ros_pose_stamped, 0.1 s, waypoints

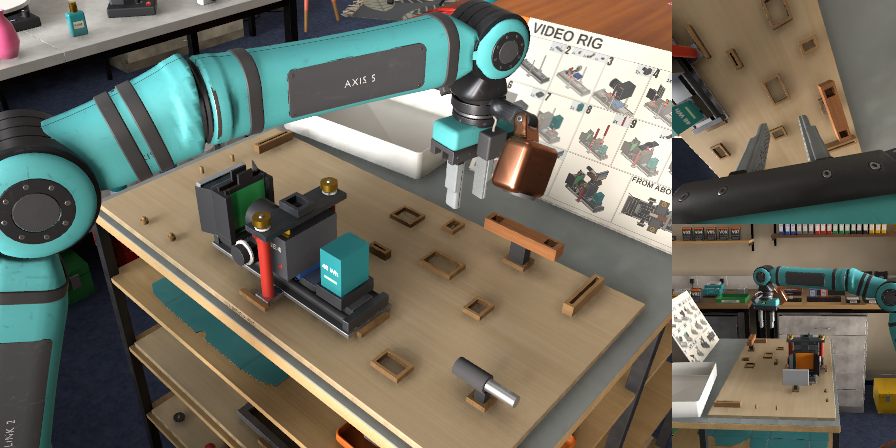R 654 -416 154, 0 1 -100, 87 -50 0, 39. Base. Camera -151 -637 665, 73 39 -57, 47 -88 -1
pose: {position: {x: 0.6538, y: -0.4162, z: 0.1536}, orientation: {x: -0.865, y: -0.501, z: 0.000, w: 0.003}}
gripper: {position: 0.0390}
base: {forward: 0.0000, left: 0.0000, turn_left: 0.000}

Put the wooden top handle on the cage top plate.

pose: {position: {x: 0.7057, y: -0.4844, z: 0.1106}, orientation: {x: -0.835, y: -0.550, z: -0.001, w: 0.000}}
base: {forward: 0.0004, left: -0.0001, turn_left: 0.000}
